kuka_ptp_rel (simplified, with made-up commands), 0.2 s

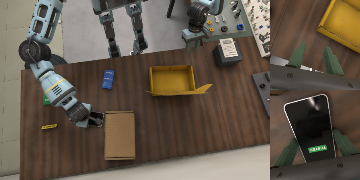R joints 85 44 -76 67 74 -78 -39, 572 -377 13, 0 -1 -100, 88 -47 0, 76. L joints 81 64 -75 136 47 -81 71, 424 256 131, 43 -2 -90, -2 -100 1, 40. Torso joints 436. Base. Camera 761 -188 1008, -25 9 -96, 33 95 1

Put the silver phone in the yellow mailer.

R: GRIP(69.8)
